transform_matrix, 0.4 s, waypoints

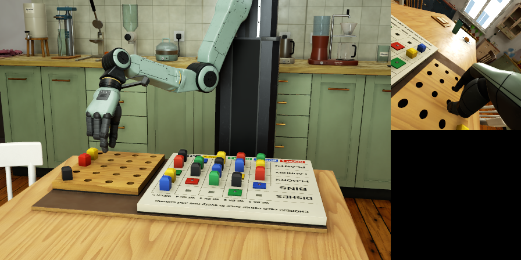R 622 -299 100, 3 0 -100, 100 3 3, 18, tips 19 30 149, 20 82 150, 8 52 89, -13 48 79. Camera 1775 248 463, -94 -23 -25, -24 97 1
matrix: -0.031 0.999 0.025 0.622 1.000 0.031 0.002 -0.299 0.001 0.025 -1.000 0.100; gripper: 0.018; thumb: 0.019 0.030 0.149; index: 0.020 0.082 0.150; middle: 0.008 0.052 0.089; ring: -0.013 0.048 0.079

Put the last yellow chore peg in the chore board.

matrix: -0.011 1.000 0.014 0.574 1.000 0.011 0.000 -0.377 0.000 0.014 -1.000 0.090; middle: 0.007 0.052 0.090
